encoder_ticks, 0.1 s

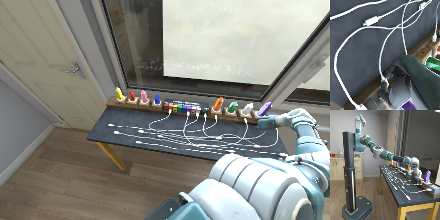R joints -40 54 59 44 88 -63 -149, 112 -819 56, 16 -69 -71, 56 65 -51, 1, tips 19 35 106, 19 58 108, 7 45 63, -10 42 56, -22 42 51. Torso joints 774. Base. Head -35 48. Camera 114 -53 694, 55 -38 -75, -57 -82 0
1594,2665,2715,2554,3048,1334,358,1,19,35,106,19,58,108,7,45,63,-10,42,56,-22,42,51,774,0,0,2048,1651,2595

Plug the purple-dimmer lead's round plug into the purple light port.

1604,2672,2709,2539,3049,1333,352,0,21,58,91,23,37,92,7,44,63,-10,42,56,-22,42,51,774,0,0,2048,1651,2594
